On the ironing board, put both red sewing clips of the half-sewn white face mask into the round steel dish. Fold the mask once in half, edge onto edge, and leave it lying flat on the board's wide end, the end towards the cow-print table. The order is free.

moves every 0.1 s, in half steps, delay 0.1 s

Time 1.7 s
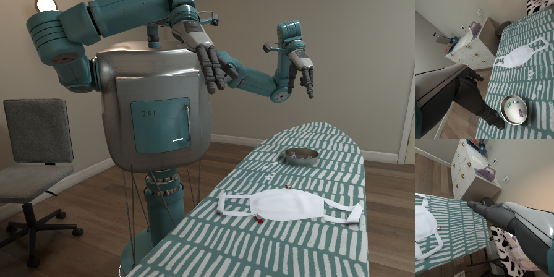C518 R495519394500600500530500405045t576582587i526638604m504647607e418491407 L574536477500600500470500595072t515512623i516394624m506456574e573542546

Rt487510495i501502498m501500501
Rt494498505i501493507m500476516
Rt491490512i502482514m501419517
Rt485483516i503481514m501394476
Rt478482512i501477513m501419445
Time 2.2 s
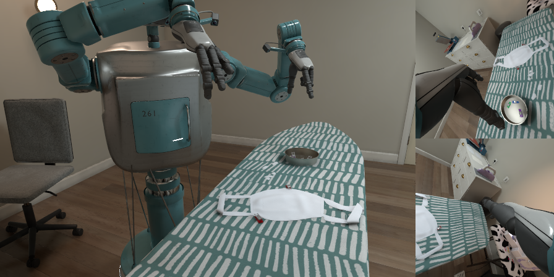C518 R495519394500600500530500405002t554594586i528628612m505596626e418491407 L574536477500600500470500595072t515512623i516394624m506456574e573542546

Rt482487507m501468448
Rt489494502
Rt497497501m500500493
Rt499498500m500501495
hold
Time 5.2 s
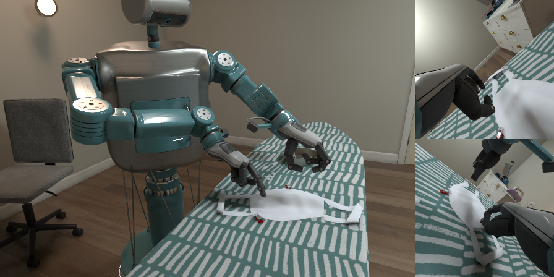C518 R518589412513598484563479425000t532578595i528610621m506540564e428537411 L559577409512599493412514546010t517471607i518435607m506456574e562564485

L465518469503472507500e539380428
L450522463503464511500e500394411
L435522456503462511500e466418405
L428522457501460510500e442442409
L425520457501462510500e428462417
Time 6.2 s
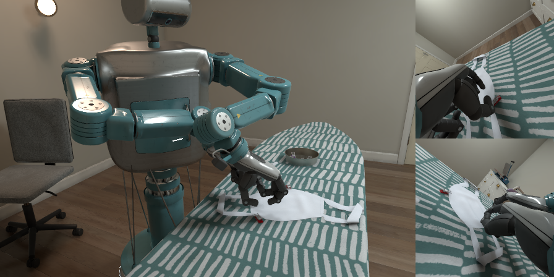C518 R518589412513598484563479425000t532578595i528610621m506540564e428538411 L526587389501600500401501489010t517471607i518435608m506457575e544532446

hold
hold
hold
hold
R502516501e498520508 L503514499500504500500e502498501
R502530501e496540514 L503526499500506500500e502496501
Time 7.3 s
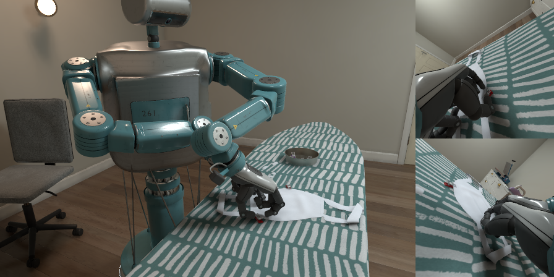C518 R518596413514598484563479425000t532578595i528611621m506540564e427546414 L526594389501600500401500490010t517471607i518435608m506457575e541531444

hold
R498508499i501498501
hold
Ri501497501 Lt500497500i500502500
Lt500495500i500505500
R500508500
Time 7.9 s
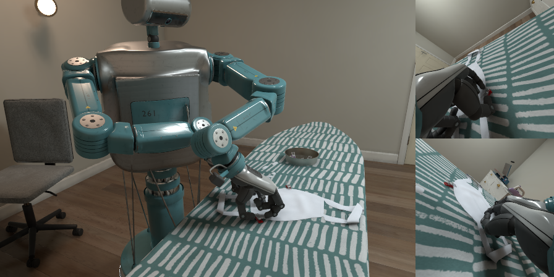C518 R518597412515597483563478426000t532578595i529611621m506540564e426547414 L525595389501600500401500490010t517471607i518436608m506457575e541532444

Ri501497502 Li501505500
Ri501496502 Lt501498500i501505500
Li501505500
Lt500498500i500505500
Lt500502500i499500500
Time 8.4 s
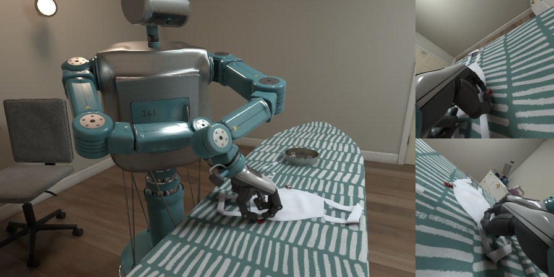C518 R518596412515597483563477425000t532578595i529611621m506540564e426547414 L525595389501600500401500490001t518466607i519443608m506457575e541532444

Lt500498498i500502498m500500499
Ri500496501 Lt500495496i501505496m500500497
L499500497t501492496i502507496
Ri500495502 L497500486m500500497
L493498477t501494498i501506498m500500497
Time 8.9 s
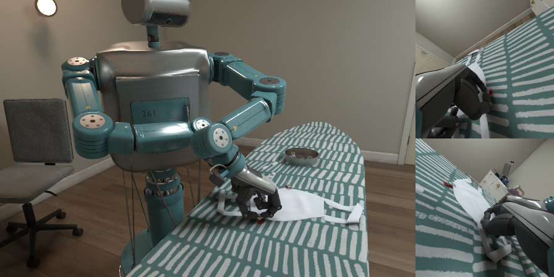C518 R518597412515597483563477425000t532578595i529611621m506540564e426547414 L525595389501600500401500490000t518465605i519445607m506457572e541532444

L490498473t500497499i499503499m500500497
L490496470t500498499m500500497
L490490470
L491482472
Ri500495502 L491464472
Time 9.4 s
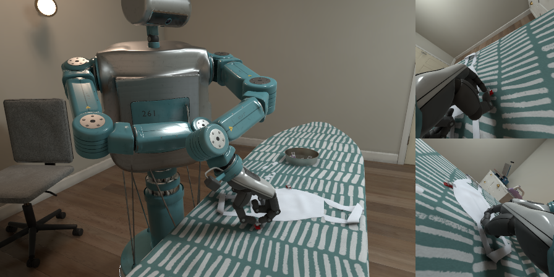C518 R518596412515597483563477425000t532578595i529611621m506540564e426547414 L523593382500600500401500490000t518465606i519445607m506457568e533531441

L492452474
Ri501494502 L496466484
L499488495
hold
hold
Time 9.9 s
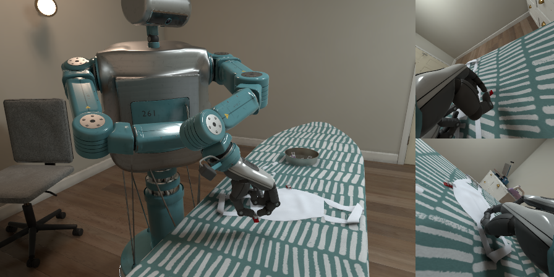C518 R518596412515597483563477425000t532578595i529610621m506540564e426547414 L521585377500600500401500490000t518465606i519445607m506457568e528527439

hold
Ri500494502
hold
L501502498
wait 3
L522494537500498504500e562492517
L545486573500496507500e614476536
Ri499494502 L558480593499494509500e625458547
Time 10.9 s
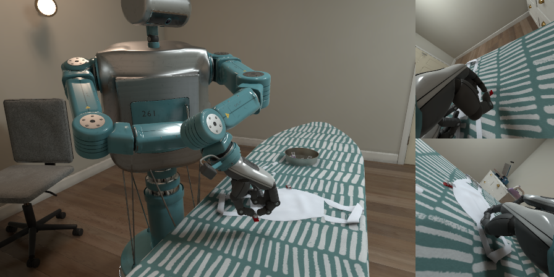C518 R518596412515597483563477425000t532578595i529610621m506540564e426547414 L523585379499600499401499489000t518465606i519445607m506457568e533526440

L557482595499494509500e611444555
L556484597501494510500e598440561
L557486600502494508500e588454567
L557488600502494504500e581476572
L556490597502494501500e571488576
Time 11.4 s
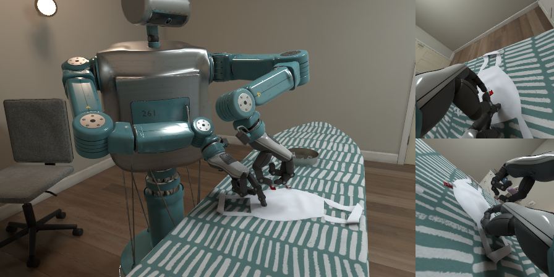C518 R518596412515597483563477426000t532578595i528610621m506540564e426547414 L537580405492600498401492485000t518465606i519445607m506457568e561514455

L556494597502494497500e559492573
L554496596504494493500
L554500596505494491500
L554502596504494493500
Ri500493502 L554504596502494492500
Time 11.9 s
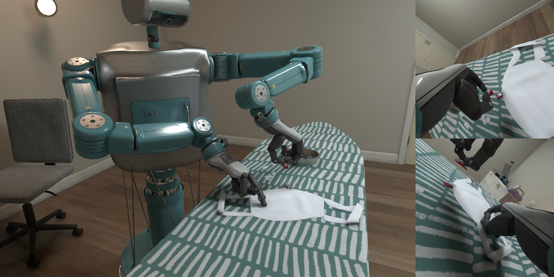C518 R518596412515597483563477426000t532578595i529610621m506540564e426547414 L552579430496600499402495480000t518465606i519445607m506457568e578512476

L554506596503494495500
L554510596501494498500
L554512596501494503500
L554512596500494504500
L555514594501494503500
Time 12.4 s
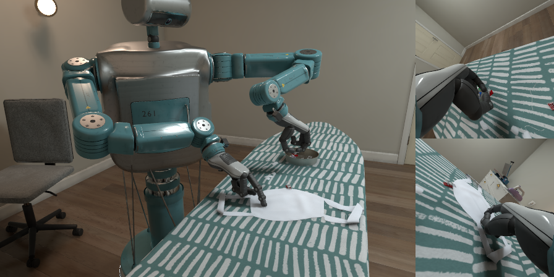C518 R518596412515597483563477425000t532578595i529610621m506540564e426547414 L567581456498600499403498475000t518465606i519445607m506457568e587515504

L553514590501494503500
L550512584501496503500
L533508557499498502500
L516504528500498500500
Ri500493503
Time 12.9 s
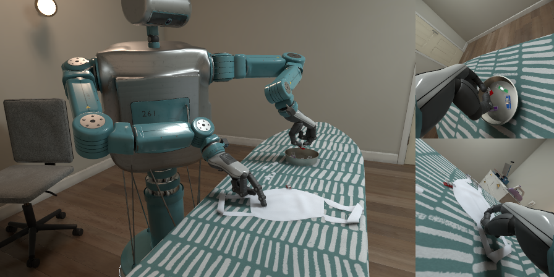C518 R518596412515597483563477425000t532578595i529610621m506540564e426547414 L579584478495600498404495471000t518465606i519445607m506457568e582518537

hold
hold
L500524500501500494500
L500542500503500490500
L499536497
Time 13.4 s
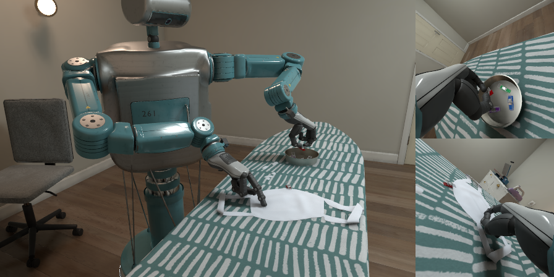C518 R518596412515597483563477425000t532578595i529610621m506540564e426547414 L580587479498600499405498470000t518465606i519445607m506457568e582518537

L501520498
L500510500
hold
hold
Ri500493502
Lt501498499m500500501
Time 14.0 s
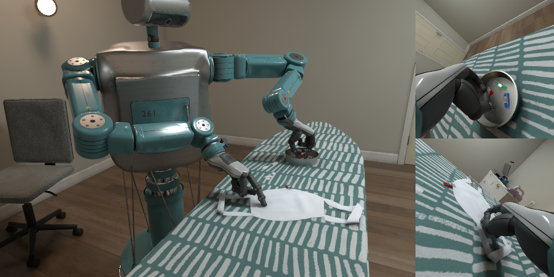C518 R518596412515597483563477425000t532578595i529610622m506540564e426547414 L579591479500600500405500470000t518465606i519445607m506457568e584518533

Lt500499500i500501500
Lt500501500i500499500m500500499
Lt500502500i500498500m500500499
Lt500503500i500497500
Lt500503500i500497500
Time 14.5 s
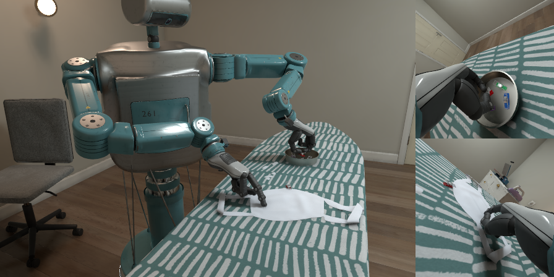C518 R518596412515597483563477425000t532578595i529610621m506540564e426547414 L579591479500600500405500470000t518466606i519445607m506457567e584518534

Lt500506501i499493500m500500501
Lt499507500i499493500m500500504
Lt499507500i499494500m500500505
Lm500500505
R499506502 L501496498
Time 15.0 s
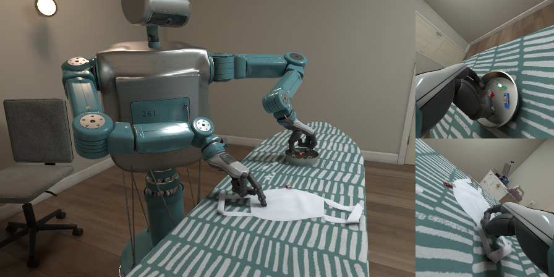C518 R518596412515597483563477425000t532578595i529610621m506540564e426547414 L580591479500600500405500470012t517474606i518436607m506457571e584518534

R499488502 L498470492497500510500
R502470501502498504500i499493502 L492446479494504517500t500499500
R507466500503490499500i499497501 L475450452497510510500m500500501
R513478498504480493500i500504499 L461470425502516497500t500498500
R516494493505472491500i500506498 L453486407503518490500
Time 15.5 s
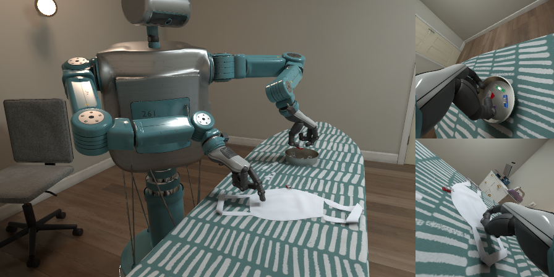C518 R519592413515598484565478427000t532578595i528603623m506540564e426544413 L577582474492600497404492474014t517475606i518435607m506457574e584517534

R519500492504468489500 L450492405502518489500e513484358
R520502494505468487500i500503499 L449498406500518493500t500499500e498482363
R520504491505468487500 L453506404500518496500
R521504492504466489500 L453518407501518498500
R522504495504466489500 L452524408500518500500
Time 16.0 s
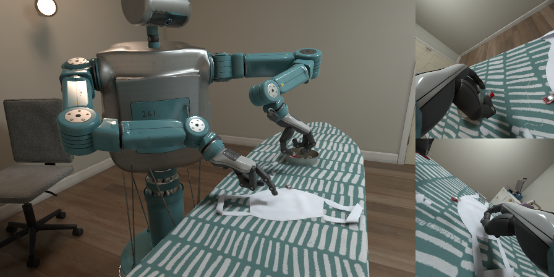C518 R524591411528596495580474447000t532578595i529610621m506540564e420543409 L564581449500600500401500490012t517473606i518435607m507457574e586514498

R522504495505468487500 L455526412500518500500
R520506494505468487500 L460526420500516500500t500500501
R522506495505466487500 L474518447497510501500
R523504497505466487500 L488508477497506501500
R524504496505468487500
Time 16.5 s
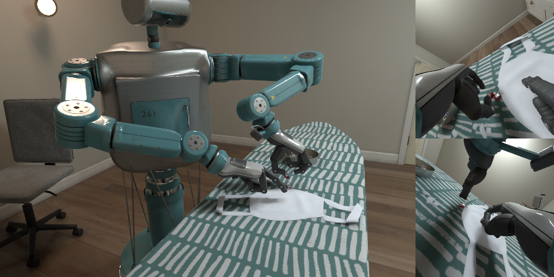C518 R530593410537592509590466472000t532578595i529610621m506540564e421537407 L554587428500600501400500504012t517473607i518435607m507457574e578517476

R521502489504474489500e576414520
R512496488502484492500
R503498499502490497500 L500500500
Lt501500499
hold
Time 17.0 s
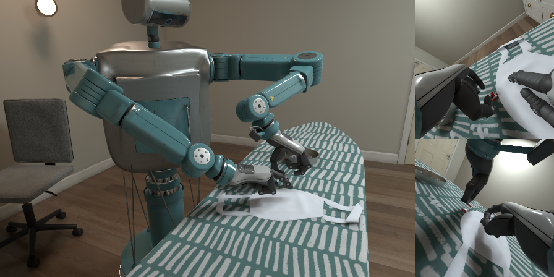C518 R535592409542589519591459490000t532578595i529610621m506540564e434521410 L553587427500600500400500505012t517473607i518435607m507457574e578517476

R501502503 Lt500500499
hold
hold
hold
R500518500 L500516500
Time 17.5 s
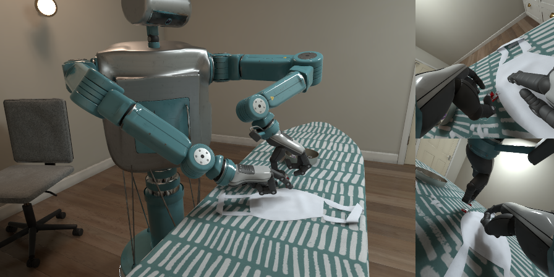C518 R535593409542589520591459490000t532578595i529610621m506540564e434521411 L553587427500600500400500505012t517473606i518435607m507457574e578517476

R500534500e500534504 L500530500
R500536500e499538506 L500534500t500501500
R500528500e499530506 L500528500
R499520502e501522505 L499520502
R500516500e501516503 L500514500t500499500
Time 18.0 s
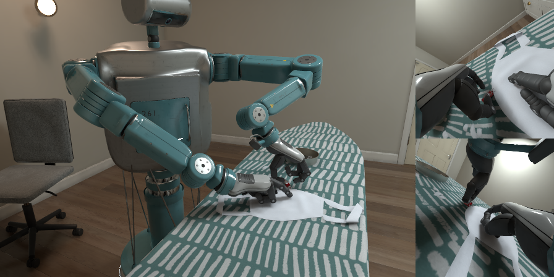C518 R535599409542589520591459490000t532578595i529610621m506540564e434528412 L553593427500600500400500505012t517473606i518435607m507457574e577520475

hold
hold
Ri500498501
hold
hold
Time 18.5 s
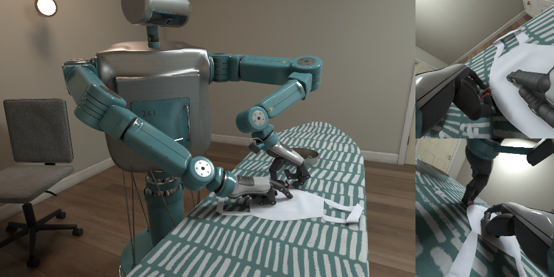C518 R535600409543588520590458490000t533578594i529611621m506540564e434530412 L553595427500600500400500505011t517472606i518435607m507457574e577521474

R500510500 Lt500498500i500502500
Ri500497501 Lt500495500i500504500
Rm499499501 Li500504500
Ri499497501 Lt500499500i500505500
Rt500499501 Lt500503500i501505500
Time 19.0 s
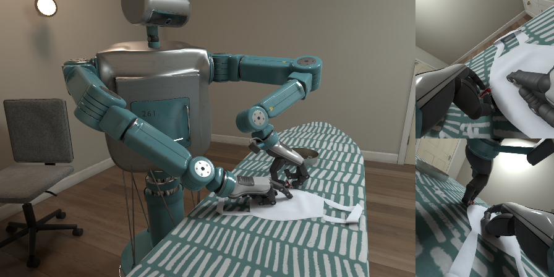C518 R535600409543588520590458490000t533578594i529611621m506540563e434530412 L553595427500600500400500505007t517469606i518438607m507457574e577521474

Ri499497501m500500501 Lt500500499i500501499
Lt501495498i501502498m500500497
Lt501491497i501504497
Ri499496501 Li501506497m500500497
Rt500498501 Lt501492498i501508497m500500497
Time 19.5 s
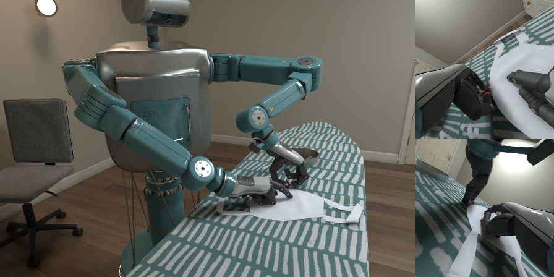C518 R535600409543588520590458490000t533578594i529611621m505540563e434530412 L553595427500600500400500505005t518468605i519440607m507457572e577521474

Lm500500497
Ri499496502 Lm500500497
Lt501493497m500500497
Lm500500497
Li502509495m500500497
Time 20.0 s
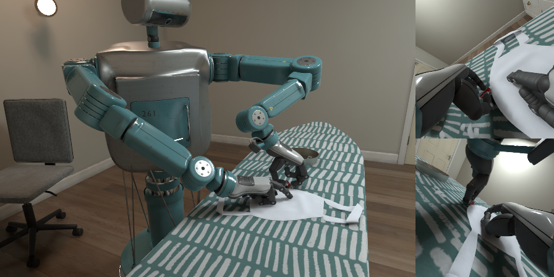C518 R535600409543588520590458490000t533578594i529611621m505540564e434530412 L553595427500600500400500505004t518467606i518440608m507457568e577521474

Rt500499502i499495502 Lm500500497
Rm501500501 Lm500499498
Lm500499498
Rt500499502 Lt500494498m500499499
Lm500499499
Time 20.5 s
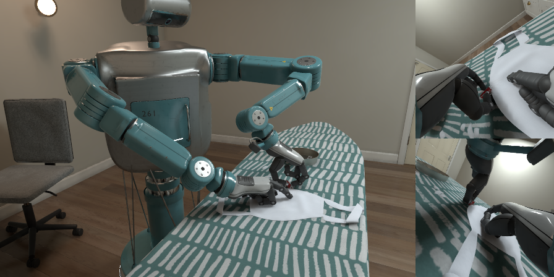C518 R535600409543588520590458490000t533578594i529610621m506540564e434530412 L553595427500600500400500505004t518467605i518440608m507456564e577521475

Rm500500501
hold
Ri499495501m499500501
hold
hold
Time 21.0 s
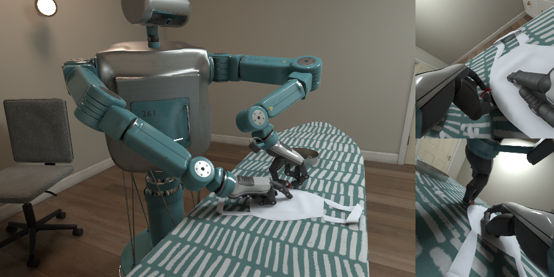C518 R535600409543588520590458490000t533578595i529610621m506540564e434530412 L553595427500600500400500505004t518467605i518440608m507455563e577521475

Rt500498501
hold
hold
Ri499495502 Lt500494498
hold
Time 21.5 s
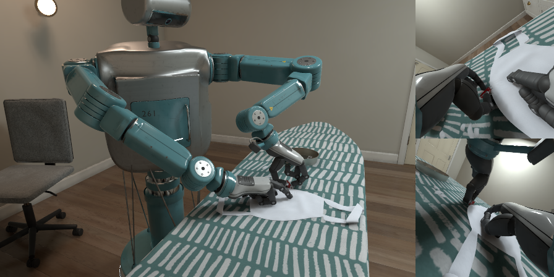C518 R535600409543588520590458490000t533578594i529610621m505540564e434530412 L553595427500600500400500505004t518467605i518440608m507455563e577521475

hold
hold
Rt500499502
hold
hold
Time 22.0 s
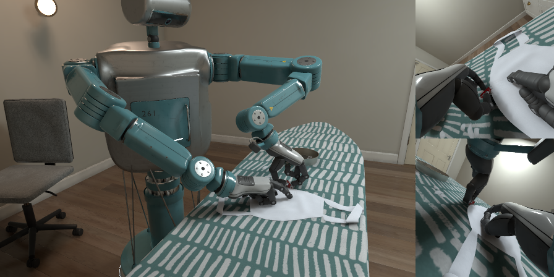C518 R535600409543588520590458490000t533578594i529610621m505540564e434530412 L553594427500600500400500505004t518467605i518440608m507455563e577521475

Ri498495502
Rm500501502
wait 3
Ri499495502m501500501
Rm501499500
hold
Rm500499500 Li502509494
hold
hold
Rm499500500
hold
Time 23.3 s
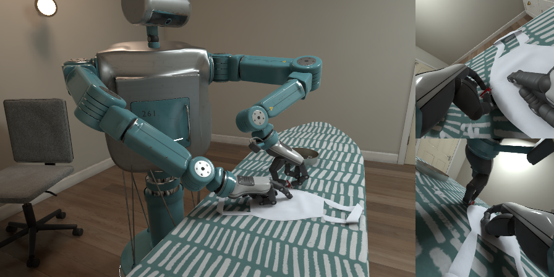C518 R535600409543588520590458490000t533578595i529610622m506540564e434530412 L553595427500600500400500505004t518467605i519440608m507455563e577521475

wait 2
Ri499496502 L502504501
L505504510
L508502521e510494518
Rm500499499 L510500530e511492521
Rt500499501 L509498531
Ri497496501 L509492531
